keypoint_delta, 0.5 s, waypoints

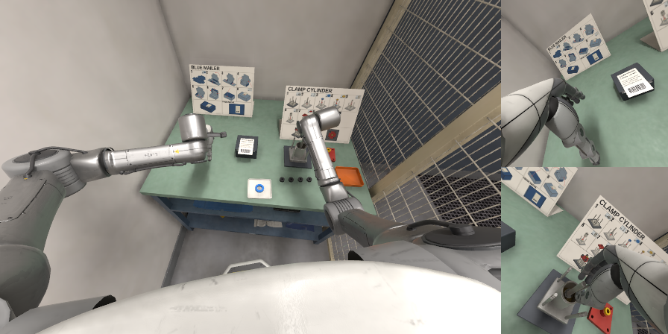R 269 597 600, 0 100 0, 9 0 100, 23, tips 15 31 135, 25 70 136, 7 70 135, -11 43 71. L -173 546 494, 0 100 0, 16 0 -99, 104, tips 9 10 133, 25 -112 135, 6 -113 135, -11 -113 131. Base. Camera 755, 0 82 58, 100 0 0

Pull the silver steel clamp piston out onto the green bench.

R500500500501500517498500483t502509500i500489500m500492501r500500500 L500500500
